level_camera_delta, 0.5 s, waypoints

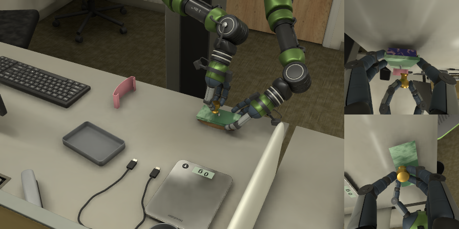R 130 821 1081, 0 100 1, 58 -1 82, 18, tips 0 -17 144, 12 18 146, -12 18 146. L 189 873 1068, -62 72 31, -45 1 -90, 61, tips 0 40 145, 12 -39 147, -12 -38 147. Base. Camera 907, 0 62 78, 100 0 0

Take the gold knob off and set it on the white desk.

R416528466501593498485t500526486i500476489m500477490 L496501501496500492518t500511500i500489500m500488500 B500500500
